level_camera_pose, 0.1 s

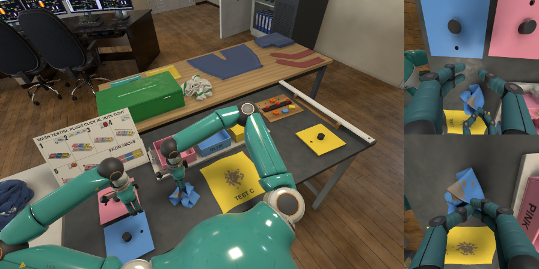R -158 768 463, 0 100 -1, -43 1 90, 0, tips 0 -4 142, 12 5 144, -12 6 145. L -314 719 353, 1 100 0, -43 1 90, 22, tips 0 20 145, 12 -19 146, -12 -19 147. Base. Camera 850, -6 71 70, 100 9 0
R461692366500600499457501590000t500500500i500500500m500500500 L422680338501600500457501590022t500500500i500500500m500500500 B500500500

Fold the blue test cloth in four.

R459695369500600499457501590000t500527481i500477486m500477486
